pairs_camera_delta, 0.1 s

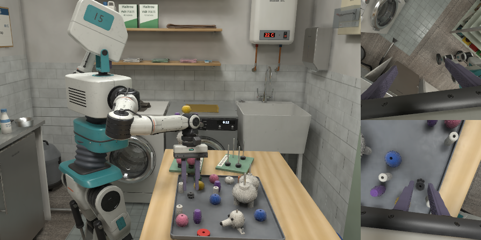R 41 263 1247, 1 100 8, -99 2 -12, 37. L -485 -345 2020, -1 97 26, 68 19 -71, 128. Base. Camera 621, 1 -97 -25

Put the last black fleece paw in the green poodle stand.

R: position x=+1 y=+20 z=+6 rotation rx=+0.1 ry=+0.0 rz=-0.1 | L: position x=+0 y=+0 z=+0 | base forward=+0 left=+0 turn_left=+0.0
